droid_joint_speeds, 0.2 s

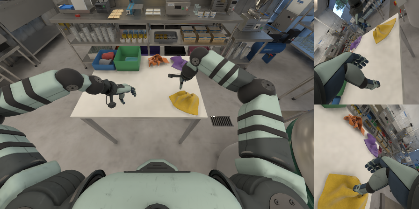R joints 95 27 95 81 82 29 -27, 608 -153 931, -3 2 -100, 97 -23 -3, 60, tips 13 3 104, 18 75 105, 3 76 105, -10 76 102. L joints 112 59 77 122 51 1 -68, 469 153 959, 4 -4 -100, -71 70 -5, 59, tips 12 -3 105, 17 -75 105, 3 -75 105, -11 -76 102. Torso joints 691. Base. Head 0 56. Camera 127 1 1412, 56 0 -83, 0 -100 0

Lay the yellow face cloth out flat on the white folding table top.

[0.25, 0.53, -0.43, 0.82, -0.18, -0.34, 0.15, 0.26, 0.000, 0.000, 0.000, 0.000, 0.000, 0.000, 0.000, 0.000, 0.000, 0.000, 0.000, 0.000, -0.20, -0.74, -0.05, -0.45, -0.11, 0.09, 0.03, 0.26, 0.000, 0.000, 0.000, 0.000, 0.000, 0.000, 0.000, 0.000, 0.000, 0.000, 0.000, 0.000, 0.004, 0.000, 0.000, 0.00, 0.00, 0.00]
